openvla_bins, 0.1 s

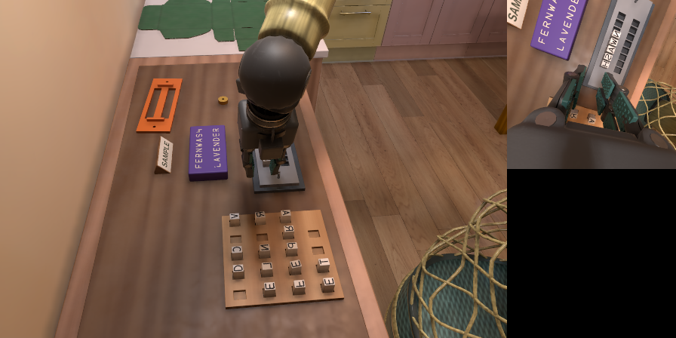R 13 -17 687, -6 43 90, 99 -11 11, 30. Camera 555, 1 -71 -70

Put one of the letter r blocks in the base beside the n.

127 138 117 128 127 127 68
